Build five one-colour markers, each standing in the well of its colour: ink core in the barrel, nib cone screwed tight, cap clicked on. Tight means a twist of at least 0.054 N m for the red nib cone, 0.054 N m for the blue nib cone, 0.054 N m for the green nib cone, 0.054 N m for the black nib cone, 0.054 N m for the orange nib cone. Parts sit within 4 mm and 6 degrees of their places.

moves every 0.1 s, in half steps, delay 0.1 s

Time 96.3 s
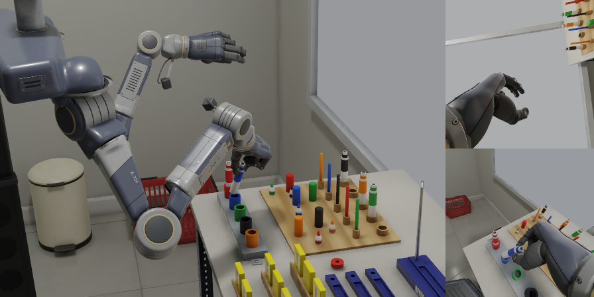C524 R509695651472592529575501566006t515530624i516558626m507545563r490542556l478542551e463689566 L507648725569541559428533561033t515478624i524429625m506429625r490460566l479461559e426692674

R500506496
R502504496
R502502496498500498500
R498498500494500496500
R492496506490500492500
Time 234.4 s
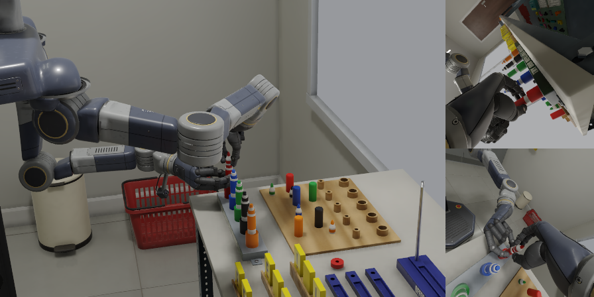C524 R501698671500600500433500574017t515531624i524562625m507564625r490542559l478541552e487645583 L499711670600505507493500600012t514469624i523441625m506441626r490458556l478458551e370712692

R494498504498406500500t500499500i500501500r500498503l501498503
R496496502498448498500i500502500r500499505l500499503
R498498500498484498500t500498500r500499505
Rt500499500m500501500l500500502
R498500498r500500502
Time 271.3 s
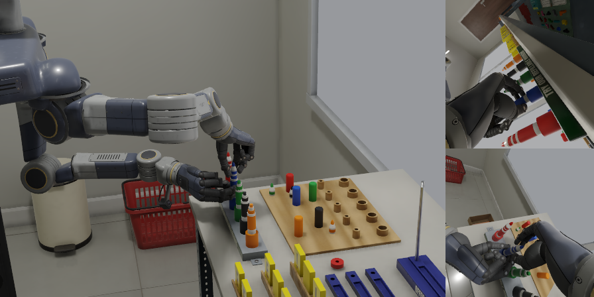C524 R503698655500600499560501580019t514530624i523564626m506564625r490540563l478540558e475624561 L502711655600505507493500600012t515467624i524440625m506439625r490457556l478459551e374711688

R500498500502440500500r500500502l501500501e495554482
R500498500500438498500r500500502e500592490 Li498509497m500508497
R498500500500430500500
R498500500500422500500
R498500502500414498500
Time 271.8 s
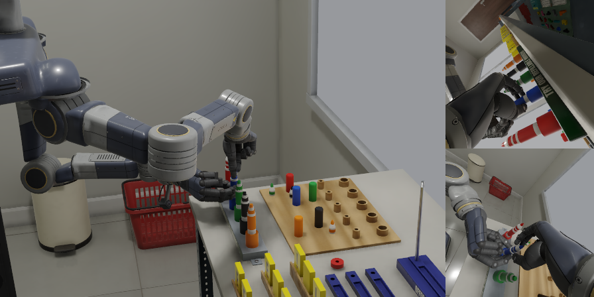C524 R504697655499600500502500600019t514530624i523564626m506564625r490540566l479539559e475640558 L502711655600505507493500600012t515467624i523440625m506439625r490457556l478459551e374711688

R500500502498402498500
R500500502498394500500e547508591
R496500504500390500500
R496496504500400500500e537486601
R496498504498442500500
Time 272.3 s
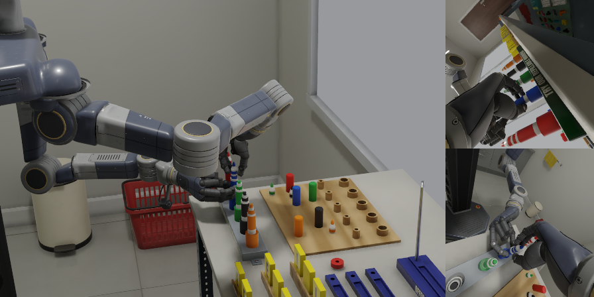C524 R504698656499600501419499559019t514530624i523564626m506564625r490540566l479539559e485647577 L502711655600505507493500600012t515467624i523440625m506439625r490457556l478459551e374712688

R496498500498482498500
hold
R498498498
hold
Ri500498500m500499500
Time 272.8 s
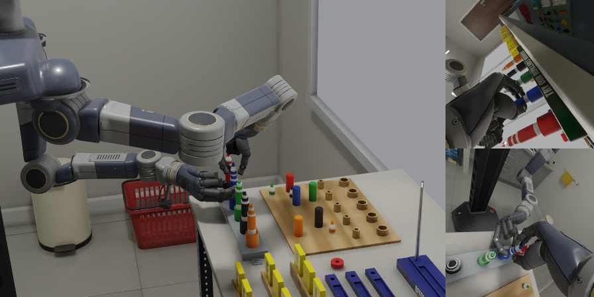C524 R504697655500600500411500545019t514530624i523564626m506564625r490540566l479539559e487645585 L502711655600505507493500600012t515467624i523440625m506439625r490457556l478459551e374711688

Rt501504501i500494500m500495500
R498498500500502500500i500494500m500495500
R498498500500508500500t500505500i500495500m500495500
R498500500500512500500t500503499i500497499m500499499
R498500500500518498500t501508497i499495498m500497498r500500498l500500499
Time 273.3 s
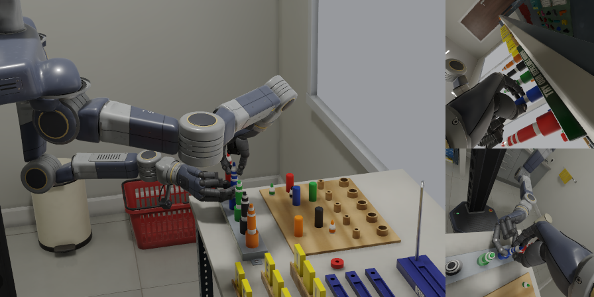C524 R504697656500600500413500548011t515533625i524559626m506559626r490540566l479539559e487646584 L502711655600505507493500600012t515467624i523440625m506439625r490457556l478459551e374711688

R498498500500528498500t501509497i499495498r500500497l500500497
R498498498500554500500t501510497i499494498m499496499e482504448
R498498496500586500500t502512496i499493497m499495498r500500497l501500498
R496498496502602498500t503514495i498492497m500494497r500500497l501500498e459500411
R494498498502604498500t503515495i498491497m500493497l500500498e458482417
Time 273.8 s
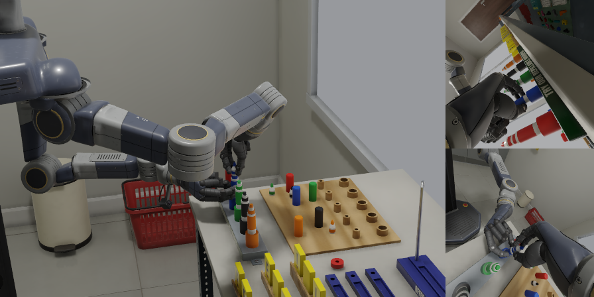C524 R504698655500600499450501586007t514536624i524558625m506559625r491540562l479540556e482647572 L502711655600505507493500600012t515467624i523440625m506439625r490457556l478459551e374711688

R494498500502596500500t503518493i498489496m500492496r499500497l500500498e466452437
R496498502500582500500l500500498
R496498502500572500500r500501497l500501498
R496498500500568500500t503515494i497491496l500501498
R494498500500566500500t502511496i497493497m499495498r500501498e500456506
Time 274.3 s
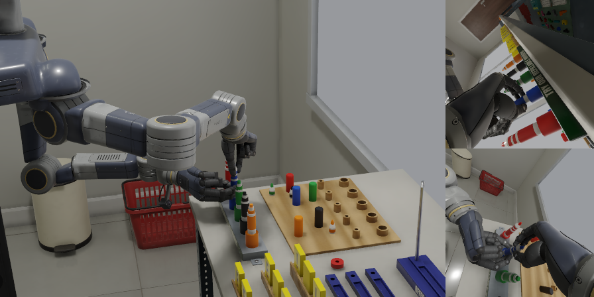C524 R504698655500600499528501596006t515537623i525557625m506558624r490541558l479540553e474635557 L502711655600505507493500600012t515467624i523440625m506439625r490457556l478459551e374712688

R494498502500564500500r499501499l500501499e506482510
R494500502500564500500t503513496i498491497m500494498l500501499
R496500502500570500500t502512496i499492497m500495498r500501499
R498498504500578498500t502513495i499491497m500494497r500502499
R498498504500586498500t503516494i498490496m500493497e540512567
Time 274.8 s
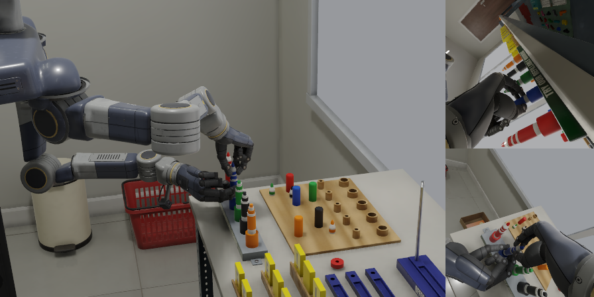C524 R503698655499600500580501560007t515536624i524558625m506558624r490542556l478542551e477630561 L502711655600505507493500600012t515467624i523440625m506439625r490457556l478459551e374711688

R498498504500596500500t503518493i498489496m500492496
R498498506500606500500e545516613
R498498506498610500500
R498498504498610500500e525512617
R498500502498610500500e515472606
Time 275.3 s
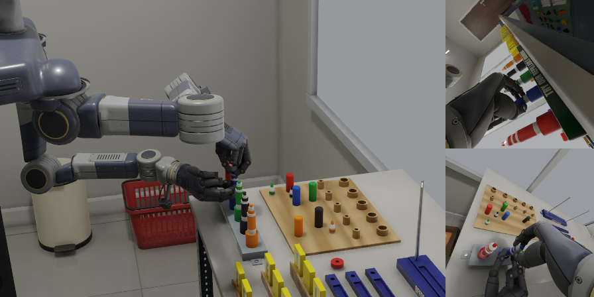C524 R503698656500600500595500468006t515537623i525557625m506558624r490543556l478542551e488635585 L502711655600505507493500600012t515467624i523440625m506439625r490457556l478459551e374712688

R498498500498596500500e503448592
R498496500498554500500
hold
Rt503513496i497492497m500494498
Rt503511496m500495498
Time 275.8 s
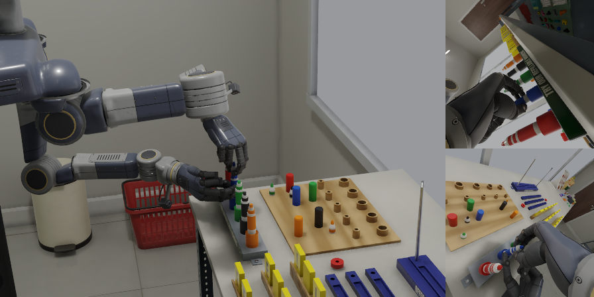C524 R504698656500600499564499423006t515536623i525557625m506558624r490543556l478542551e489629603 L502711655600505507493500600012t515467624i523440625m506439625r490457556l478459551e374712688

Ri498492497
Rt502510497i499493498m500496498
R498498500500498500500t501505499i499497499m500498499e500492498
R498498500500492500500t499500500i499500500m500501500e498480500
R496498500500478500500t500499500i500502500m500502500e496468492
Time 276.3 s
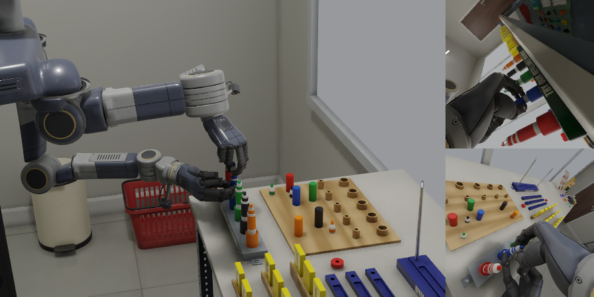C524 R504698656500600500566500424008t515535624i524558625m506558625r490543556l478542551e489628603 L502711655600505507493500600012t515467624i523440625m506439625r490457556l478459551e374712688

R494498500500462500500t500498500i500503500m500503500
R496498500500436500500t500497500i500503500m500504500e493470458
R496500500500406500500e490480422
R496498498500392500500i500503500r500499502l500499501
R496498496502390502500t500498500r500498504l500499504
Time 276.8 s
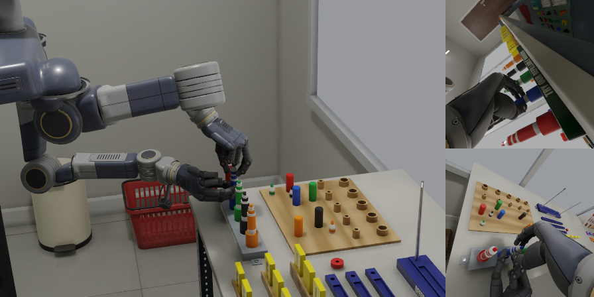C524 R503698656500600499597500476016t514531624i524562626m506563625r490543556l478542551e487621593 L502711655600505507493500600012t515467624i523440625m506439625r490457556l478459551e374712688

R496498496502396502500r500497505l500499503e465514383
R498498498502404500500r500499506l501499505e461526395
R500498500502410498500m500501501l500500503
R500498500502424500500r500500504l500500503e468510441
R500498500500436500500
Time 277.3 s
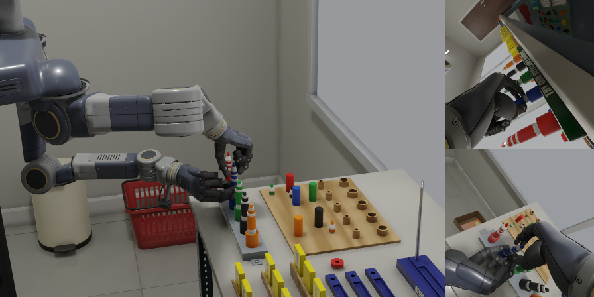C524 R503698655500600499577501564019t514530624i524564625m506564625r490541563l478540557e478623565 L502711655600505507493500600012t515467624i523440625m506439625r490457556l478459551e374712688

R500498500500440500500
R502498500502442500500r500500501l501500501
R502498500502440500500
R500498500500440500500
R498498502500440500500l500499501
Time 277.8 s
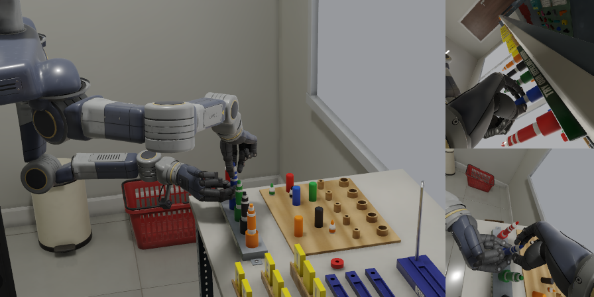C524 R504698655500600500530500595019t514530624i524564625m506564626r490540566l479540559e474628558 L502711655600505507493500600012t515467624i523440625m506439625r490457556l478459551e374712688

R498500502500430498500
R498500502500416498500e525556539
R498498502500406500500
R500498502500396500500e542518581
R500500502498388498500
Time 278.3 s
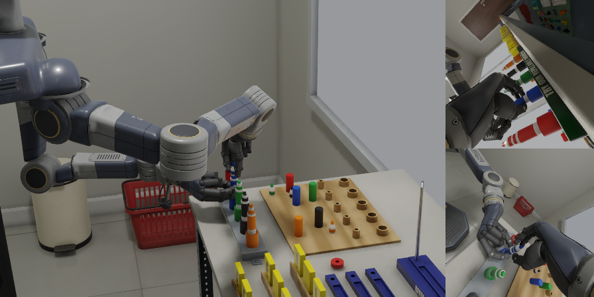C524 R504698655500600500455500589019t514530624i524564625m506564626r490540566l478539559e479644565 L502711655600505507493500600012t515467624i523440625m506439625r490457556l478459551e374711688

R496500504498386498500e541494613
R494500504498398500500
R496496502498440500500
R496496500498480498500
hold
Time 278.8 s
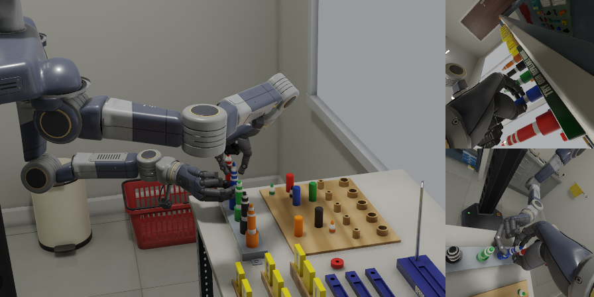C524 R504698656499600500404499529019t514530624i524564625m506564626r490540566l478539559e488643589 L502711656600505507493500600012t515467624i523440625m506439625r490457556l478459551e374711688

R498500498
R500500500500500500500
Ri500499500m500498500
R498498502500502500500t501504501i500495500m500494500
R496498500500504500500i500495500
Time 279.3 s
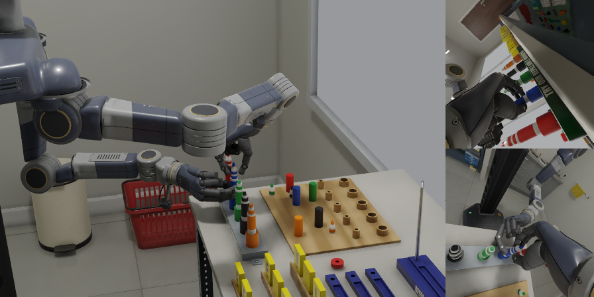C524 R504698656500600500404500529019t514530624i524563625m506563626r490540566l478539559e488643590 L502711655600505507493500600012t515467624i523440625m506439625r490457556l478459551e374711688

R498498500500506498500t500505500i500494500m500494500
R498498500500510498500t500503499i500498499m500498499
R498498500500520500500t501510496i499495498m500495497r500500499l501500499e498498484
R498500498500530500500t502517494i498492497m499492496r500500497l501500497
R498498498500548500500t502521492i498490496m499491495
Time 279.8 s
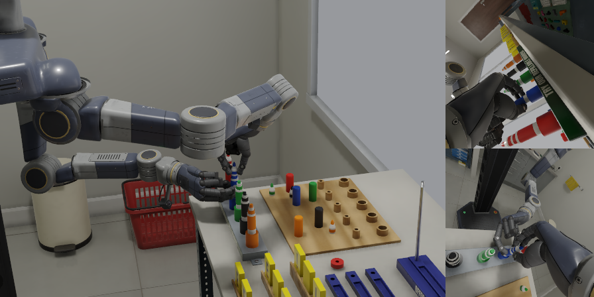C524 R504698656500600500409500541008t515535624i524558625m506558625r490540565l479539559e488643587 L502711655600505507493500600012t515467624i523440625m506439625r490457556l478459551e374711688

R498498498500570500500t502519493m499491496r500500497l501500497e478506431
R498498498500584500500i498490496r500500497
R496498498500588498500t503518493m500491496l500500498e466496419
R496498500502588498500r500500497l500500498
R496498500502588500500e466468437
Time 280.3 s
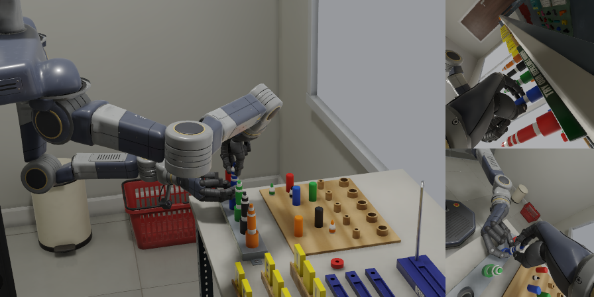C524 R504698655500600499458501591006t515536624i524558625m506557625r490540561l479539555e481644569 L502711655600505507493500600012t515467624i523440625m506439625r490457556l478459551e374712688

R496498500500584500500r500501497l500501498
R494498500500576500500e481434475
R496498502500570500500t504515495i498492497m500491496r500501498l500501498e490412496
R496498502500566500500t506513496i498493498m500492497e494420506
R494498502500562500500t507512497r499501499l500501499e500464510
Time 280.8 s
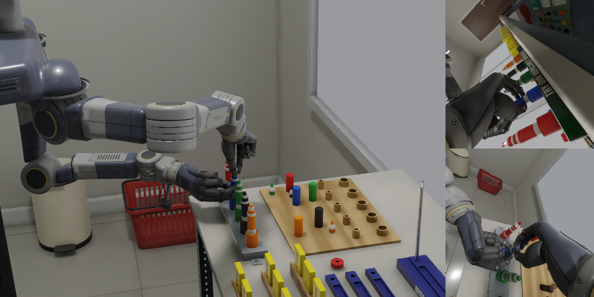C524 R504698655500600499530501595006t512537623i524558625m506558625r490541557l479540552e475628559 L502711655600505507493500600013t515467625i523440625m506439625r490457556l478459551e374712688

R494498502500560500500t507512496e506512506
R496498502500566500500i499495498m499492496r500501499e512550504
R498500502500574500500t507513496r500501499e521558517
R500498502500580498500t508515495i499494498m499490495 Lt501482493i499508497m499508496
R498496504500586498500t508518494i498492497m499490495r500501499
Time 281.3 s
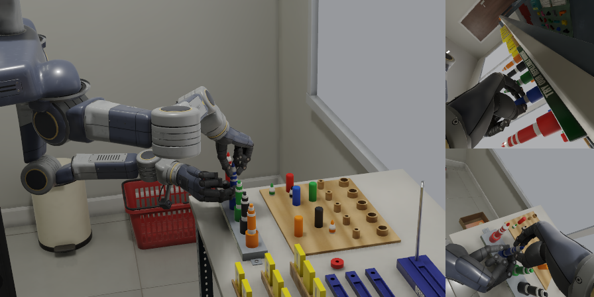C524 R503698655499600500581501559007t513536624i524557625m506558625r490542556l478541551e477631561 L502711655600505507493500600012t515467625i523440625m506439625r490457556l478459551e374712688

R498498506500588500500t507519493i498492497m499489495e543512585
R498498504500590500500m500488494
R498498502500590500500t502519493m500486494e533500595
R498500500498588500500t497514495i500498500m500485493e525498595
R496500498496588500500t495511495i499496498m499489495e517486596
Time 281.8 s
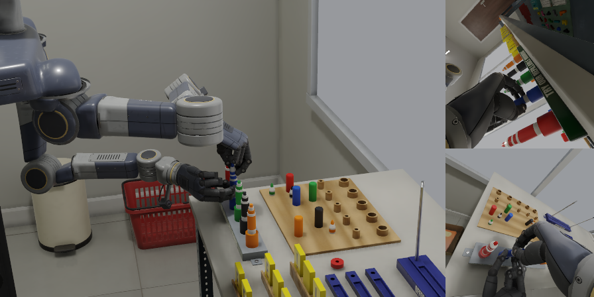C524 R504697656500600501598500479000t522545621i523553623m506557625r490543556l478541551e487635583 L502711655600505507493500600012t514466624i524439625m506439625r490457556l478459551e374712688

R492500498498588502500i499494498e509462588
R492500498500562502500t496507497m499491496e502462560
R492500498500526502500t496506498i499494498m500492497
Rt496505498
Rt496504498
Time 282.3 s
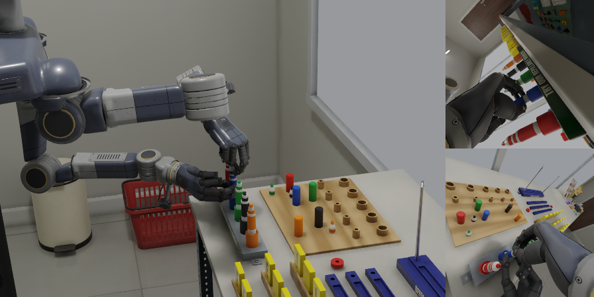C524 R505697656501600500573499431000t521545622i523555625m506557625r490543556l478541551e489629600 L502711655600505507493500600012t514466624i524439625m506439624r490457556l478459551e374711688

R498498500500500500500t495502499i500495498m499494497
Ri500496499
Lt503483495
Ri499496499
hold
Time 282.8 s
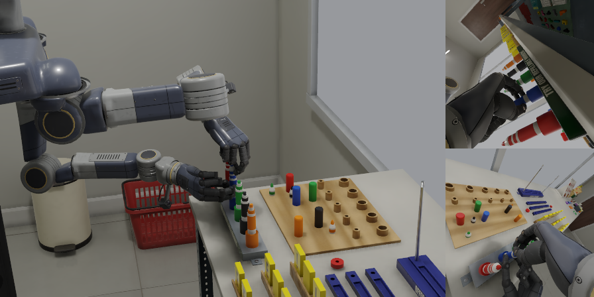C524 R505697656502600500572499431000t520544622i524555625m506556625r490543556l478541551e489629600 L502711655600505507493500600012t515467624i524439625m506439624r490457556l478459551e374711688

R498498500500500500500
hold
Rm500495498
hold
R498498500500500500500
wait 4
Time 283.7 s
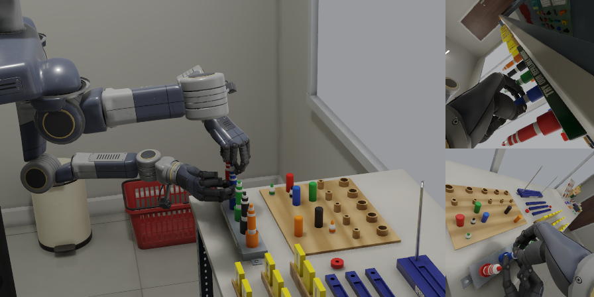C524 R505697657503600500572498431000t519544622i523554625m506555625r490543556l478541551e489629601 L502711655600505507493500600012t515467624i524439625m506439624r490457556l478459551e374711688

Rt497499500i500500499m500500499r500499502l500500501
Rt496491502i500506500m500506500r500499504l501498506
Rt496486502i501509500m500509500r500498508l501498505
Rt496486502i500508501m500508501l500499503
Rt496489501r500500504l500500502
Rt499496500r500500502
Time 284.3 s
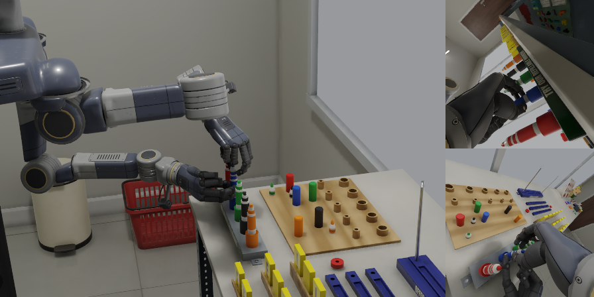C524 R505697657502600500572498431019t515530624i524563625m506564625r490541563l478539556e489629601 L502711655600505507493500600012t515467624i524439625m506439625r490457556l478459551e374711688

Rt500500501r500500502l500500502
R496500500500498500500t501502500l500500502
R492502498500492502500e500496494
R488502498500484504500l501500501e498482490
R490500498498470504500e494466488
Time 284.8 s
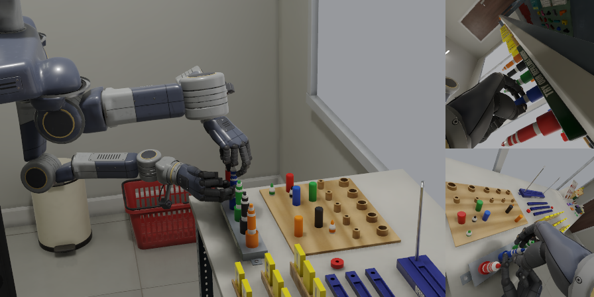C524 R504698656501600500575499434020t515529624i524564625m506564625r490541566l478539559e489628600 L502711655600505507493500600012t515467624i524439625m506439625r490457556l478459551e374711688

R494498500498452502500e493470472
R496498498500426500500
R496500498502402500500
R496498496502392500500
R496498496500392500500
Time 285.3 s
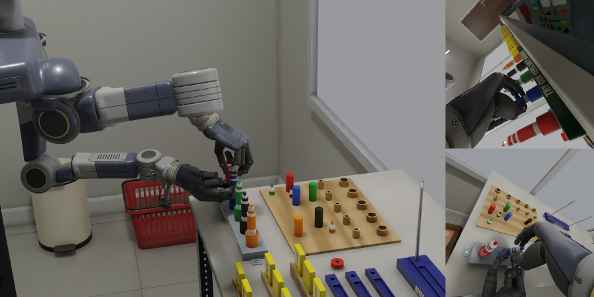C524 R503698656499600500600501496020t515529624i524564625m506564625r490541566l479539559e486622586 L502711655600505507493500600012t515467624i524439625m506439625r490457556l478459551e374711688

R498498498500404500500
R498498500502416500500e464526417
R500498500502422500500
R500498500502430500500
R500498500502438500500
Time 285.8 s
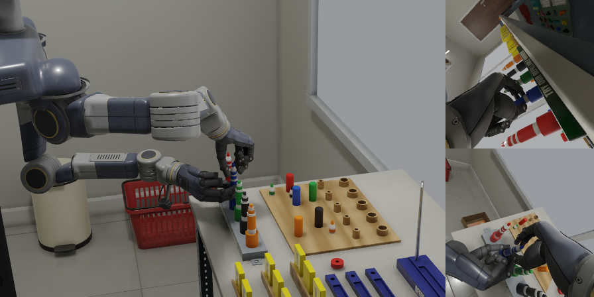C524 R503698655500600499569501572020t515529624i524564625m506564625r490541566l479539559e477624562 L502711655600505507493500600012t515467624i524439625m506439625r490457556l478459551e374711688

R502498500502442498500
R502498500500440498500e498552484
R500498502500438500500e502592488
R498498504500436500500e506616506
R498500502500442500500e507602518
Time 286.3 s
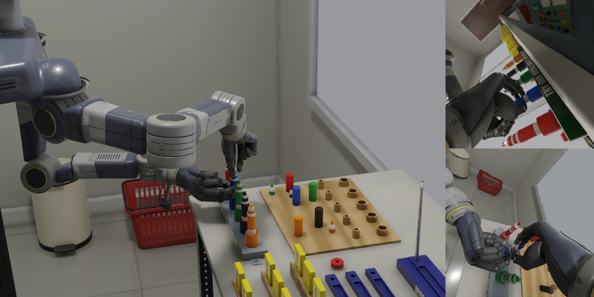C524 R504698655500600500518500598020t515529624i524564625m506564625r490541566l479539559e474634557 L502711655600505507493500600012t515467624i524439625m506439625r490457556l478459551e374711688

R496500502500464500500
Lt501482494i499509497m500508497
hold
hold
R498498500500502498500t500505500i500495500m500495500
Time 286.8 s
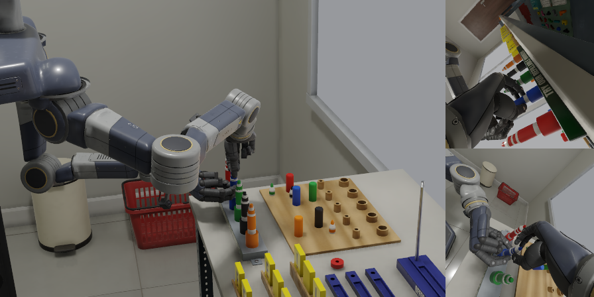C524 R504698656500600500496500600020t515529624i524564625m506564625r490541566l479539559e475647560 L502711655600505507493500600012t515467624i524439625m506439625r490457556l478459551e374711688

R498498500500506498500
R496498500498510500500i500495500m500494500
R496498500500514500500t500502499i500500499m500499499
R496500500500522500500t501509497i499497498m500497498r500500499l500500499
R496500500500534500500t501514495i499494498m500495497r500500497l500500497
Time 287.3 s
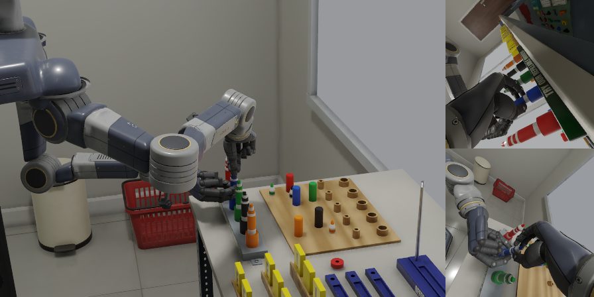C524 R504698655500600500506500600011t515533624i524560625m506559625r490541566l479539559e475646559 L502711655600505507493500600012t515467624i524439625m506439625r490457556l478459551e374711688

R496498500500550500500t501509497i499495499m500497498
R494498500500564500500t502510497i499494498m500496498r500500497l501500497e496482492
R494498500500572500500t503510497i499494498r500500497e498516500
R496498502500578500500t504511496i499493498m500495498l501501498
R498498504500582500500i499494498r500500497l500500498
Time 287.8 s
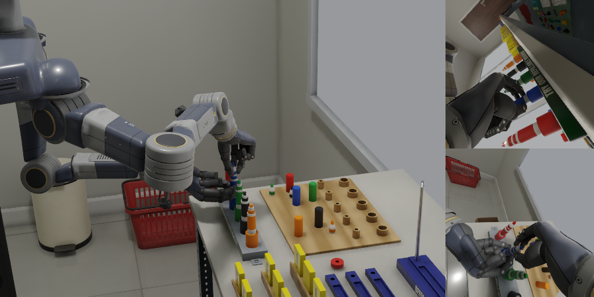C524 R503698655500600500558500582008t513536623i524558625m506558624r490541561l479540555e473644556 L502711655600505507493500600013t515467624i524440625m506439625r490457556l478459551e374711688

R498498504500586498500t506514495m499493497l500500498
R498498504500588498500t507515495i498493497m499492497r500501497l500500498
R498498504500588500500t508516495i498492497m499491496l500501498e542512583
R498498502498588500500r499501498
R498498502498588500500r499501498l500501499e535508597 Lt503481493i498509497m500507497
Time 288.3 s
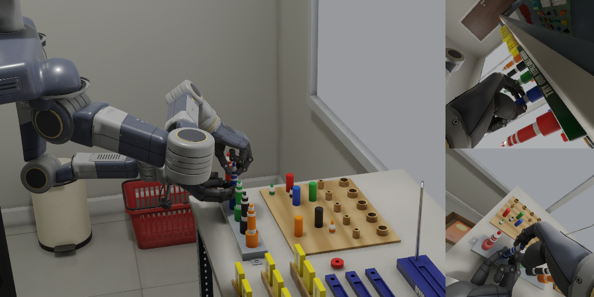C524 R503698656500600501599500514006t513537623i524557624m506558624r491541558l479540552e482648571 L502711655600505507493500600013t515467624i524440625m506439625r490457556l478459551e374711688

R496500502498588500500e531484597
R498500502498588500500t506517494m500488495r500501499l500501499e527452593
R500498502498572500500e516452574
R498496500498536500500t500515494i499498500m500485493
Rt496513495i499498500m500490496r500501500
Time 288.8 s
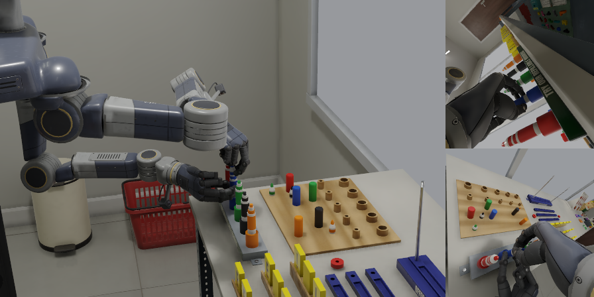C524 R504698657501600500583499444000t522544621i523552623m506558625r490542556l478542551e489642594 L502711655600505507493500600012t515467624i524439625m506439625r490457556l478459551e374711688

R494500496500502502500i499495499m499491496
hold
Rm499490496
R496498500500500500500i499493497
hold
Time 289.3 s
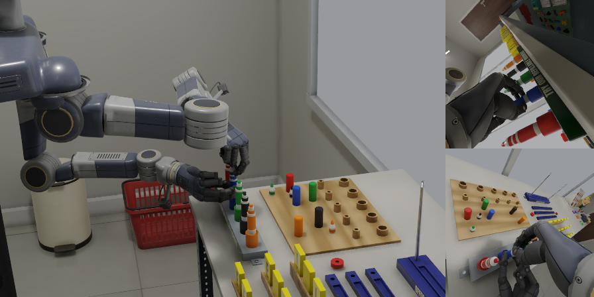C524 R504698656501600500581499442000t522544622i523554624m506558625r490543556l478542551e489642596 L502711655600505507493500600012t515467624i524439625m506439625r490457556l478459551e374710688

hold
Rt496512495
R494500500500498500500t496511496i499494498 Lt502488496i499506498m500505498
R494500500500494502500t495501499i500501500m500498498r500499502l501499502e500490496 L498498500500502500500t500497500i500502500m500501500e504500506
R492498498500488502500t494487502i501512501m500509500r500498506l500499504e500478490 Lt500501500i500499500m500499500e506500508
R492496498500476502500t493478502i502517501m500514500r500496507l501498507e499470480 L498500502500502500500t500502500i500497500m500497500
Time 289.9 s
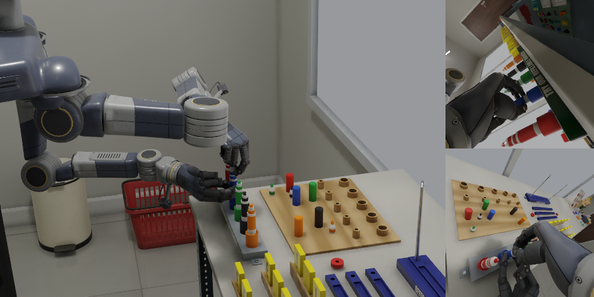C524 R504697656501600500583499443000t522543622i523556625m506558625r490542557l479541552e489641595 L502711655600505506494500600014t515468625i524439625m507438625r490457556l478459551e374711689

R494492498500462502500t493477502i500515501m500514500r500498507l500499504e497472470 L496500502500504500500t500503500i500496500m500496500
R498484498500446500500m500508500e493472450 Lt500506500i500495500m500495500r500501501l500500501e504500506
R498476500500432500500t499496500m500502500l500500502e486474434 L490498498t500507500i500494500m500494500r500502504
R496470500500424500500e480486417 L468496499t500506500i500495500r500501503l501502505
R498466502500428500500 L446494492500498498500r500501507l500501504
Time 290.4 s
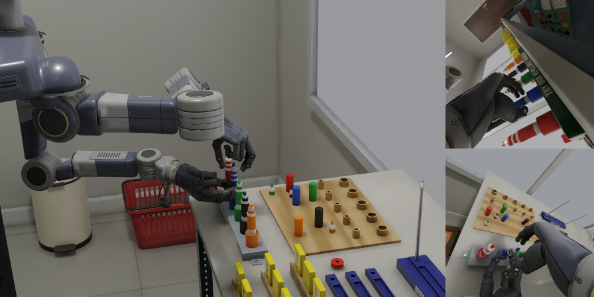C524 R504694656500600499599500488037t515520624i523572626m506573625r490540565l478540558e487633585 L500711655600505505495500600028t515475624i524432625m507431625r490459558l478459552e374711691

R502464506502454500500l500500501 L439496480500496498500r500501505l500501502
R510472514502474500500 L449498467r500501505l500500502
R527496527500468500500l500499501 L477496451500498500500r500500502
R541520539500456500500 L502498440r500500502
R549542541500450500500 L518498445l500500502
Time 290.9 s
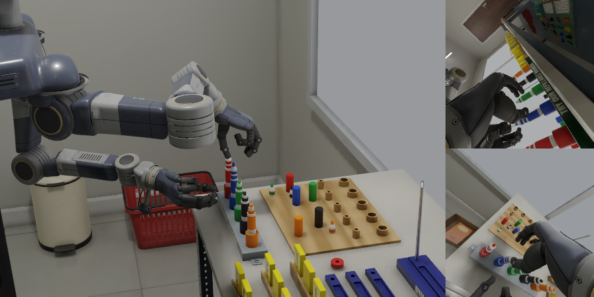C524 R508688661500600500595500532037t515521624i523572626m506572625r490540566l478539560e484632573 L489710646600505507493500600032t515477624i524430625m507430625r490460565l478460557e366710700

R551556543500446500500e504532506 L521500461
R549562545500444500500e506534514 L511498482
R545562545502446498500e507540522
R543564545502450500500 Ll501501501
R539564539500454500500
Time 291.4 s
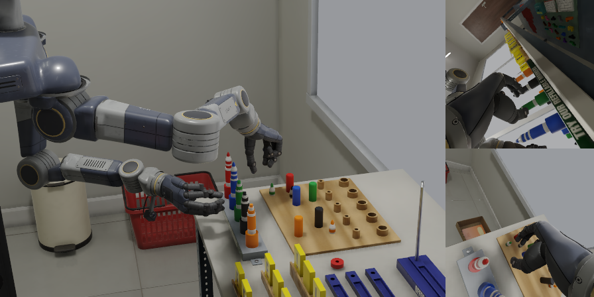C524 R523704672500600500567500574037t515521624i523572626m506572625r490540566l478539560e485641576 L493710639600505507493500600032t515477624i524430625m507430625r490460566l478460559e371711694

R529554527500466498500 L498500500
R517538518502480498500
R504520508502490500500
R498506504500496500500
R498500502
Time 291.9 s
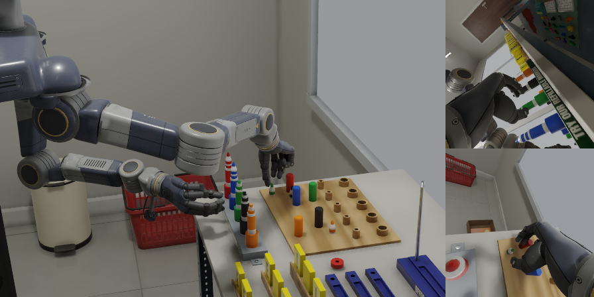C524 R529715678500600500548500588037t515521624i523572626m506572625r490540566l478539560e486651584 L493711639600505507493500600032t515477624i524430625m507430625r490460566l479461560e371711694

hold
hold
R496512500t500501500i500497500m500499500 L514498504
R494524500t500510500i500489500m500490500e500508506 L528500505498498500500
R494532500t500512500i500487500m500489500 L536500505
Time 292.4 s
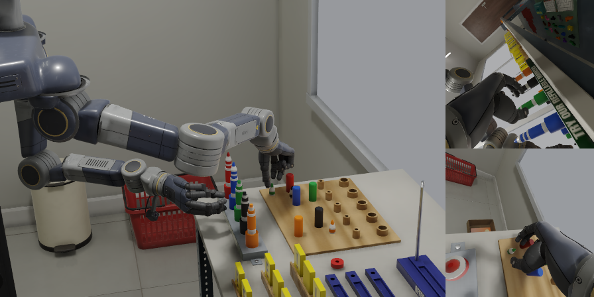C524 R529717678500600500548500588035t515521624i523571626m506571625r490540566l478539560e486651584 L496711640600505507493500600032t515477624i524430625m507430625r490460566l479461560e372711693

R496532500t500511500m500488500 L538500503
R498526502i500494499m500495500 L534500503
R498516502t500503500m500496500 L526500503
R496508500t501500500m500499500 L512498504
Rt501506498i500497499m500497499l501500499 L502498502
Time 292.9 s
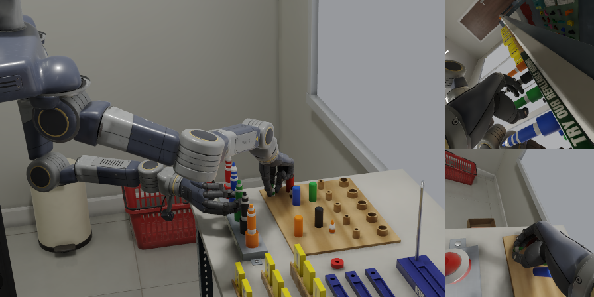C524 R529724678500600500548500588011t515533625i524558625m506559625r490540566l478539560e485655585 L505711640600505508492500600032t515477624i524430625m507430625r490460566l479461560e379710687

Rt501512496i499495498m500495497r500500497l501500497
Rt501515495i499493498m500493497
Rr500500497l501500497
Ri499493498r500500497l501501497
Rm499493497
